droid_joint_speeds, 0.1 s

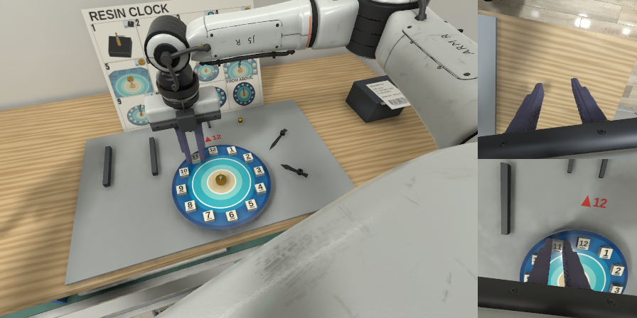R joints 92 32 -97 96 -89 84 79, 474 -131 52, 0 0 -100, -27 -96 0, 19. L joints 111 51 -110 89 -77 86 -142, 505 316 128, 1 0 -100, -5 100 0, 50. Torso joints 359. Base. Head -32 52. Camera 133 -40 471, 52 -33 -79, -53 -85 0

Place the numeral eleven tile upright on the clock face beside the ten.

[-0.02, 0.00, -0.01, -0.01, -0.02, -0.02, -0.01, 0.93, -0.01, -0.01, 0.00, -0.01, 0.00, 0.00, 0.00, 0.61, 0.000, 0.000, 0.000, 0.00, 0.00, 0.00]
